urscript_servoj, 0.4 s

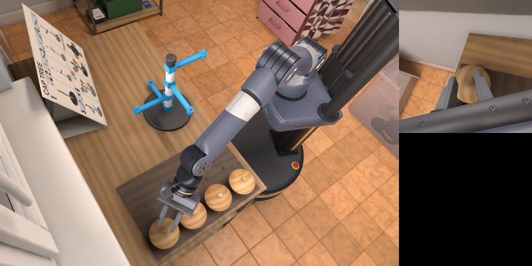R joints -35 65 50 28 26 141, 648 476 124, 41 55 -73, 80 -60 0, 31. Torso joints 457. Base. Camera 707 644 1005, -21 -45 -87, -97 20 13
servoj([-0.6182, 1.1265, 0.8776, 0.4940, 0.4545, 2.4680])
rq_move(183)
set_torso([0.457])
set_base([0.000, 0.000, 0.0000])

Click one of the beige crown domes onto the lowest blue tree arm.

servoj([-0.6217, 1.2174, 0.8148, 0.5196, 0.4269, 2.4419])
set_base([0.000, 0.000, -0.0005])
